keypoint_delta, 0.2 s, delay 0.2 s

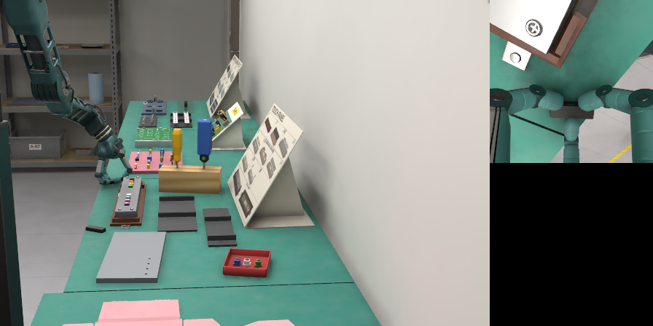R -426 636 2081, 0 100 0, -99 0 -10, 23, tips 0 -19 135, 16 9 135, -19 11 135. Base. Camera 638, 0 26 97, 100 -1 0

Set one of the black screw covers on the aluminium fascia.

R502485499484499498514499502t500502499i496498498m507496497 B500500500
